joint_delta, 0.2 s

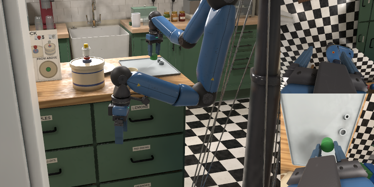R joints 47 32 79 0 -106 0, 456 -624 93, 6 -7 -100, -74 -68 0, 44. L joints 22 3 111 0 -112 -17, 423 353 32, 4 2 -100, 9 -100 -1, 94. Torso joints 756. Base. Camera 109 1520 638, 19 -92 -35, -98 -19 -3

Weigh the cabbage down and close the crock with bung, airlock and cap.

R482470631500471490490 L500500499500500500500 B500500500
